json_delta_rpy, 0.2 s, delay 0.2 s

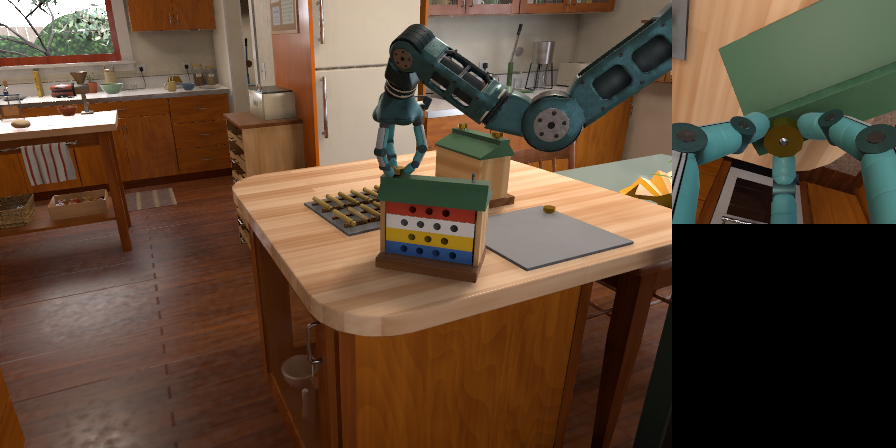R 413 -413 1119, 0 0 -100, 15 99 0, 25, tips 0 -21 152, 17 10 152, -18 11 152. Base. Camera 886 432 1377, -34 -87 -37, -92 38 -3

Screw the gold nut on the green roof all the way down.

{"arm": {"position": {"x": -0.8, "y": 0.3, "z": 0.0}, "rotation": {"roll": -0.3, "pitch": 0.0, "yaw": -12.2}, "grip": 0.06, "thumb": {"thumb_x": 0.0, "thumb_y": 3.6, "thumb_z": -1.8}, "index": {"index_x": -4.3, "index_y": -3.2, "index_z": -2.8}, "middle": {"middle_x": 4.0, "middle_y": -2.8, "middle_z": -2.5}}}
